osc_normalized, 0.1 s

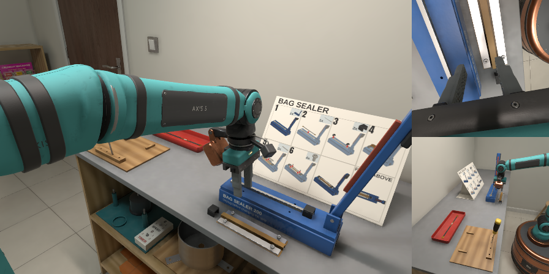R 521 -181 109, -4 -12 -99, -96 29 0, 44. Base. Camera -42 -281 518, 85 32 -42, 36 -93 2

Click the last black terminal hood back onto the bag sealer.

[-0.010, 0.091, -0.021, 0.032, -0.011, 0.000, 0.20, 0.000, 0.000, 0.000]
